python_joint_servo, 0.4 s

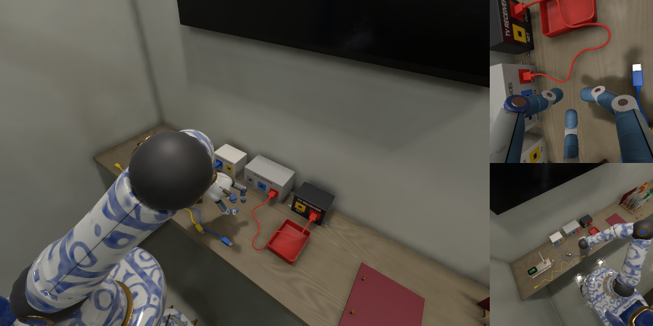R joints 50 43 70 129 86 -61 120, 506 -39 109, 41 -34 -84, -65 54 -54, 27, tips 0 -21 147, 19 11 147, -19 11 147. Torso joints 494. Base. Camera 127 -352 705, 61 45 -65, 62 -79 2
arm.servo_j([0.872, 0.742, 1.229, 2.258, 1.506, -1.062, 2.089])
arm.gripper.move(0.027)
arm.move_thumb(0.000, -0.021, 0.147)
arm.move_index(0.019, 0.011, 0.147)
arm.move_middle(-0.019, 0.011, 0.147)
torso.move(0.494)
base.move(0.000, 0.000, 0.000)

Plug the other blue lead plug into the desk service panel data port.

arm.servo_j([0.702, 0.740, 1.166, 2.237, 1.648, -1.232, 2.405])
arm.move_index(0.018, 0.010, 0.147)
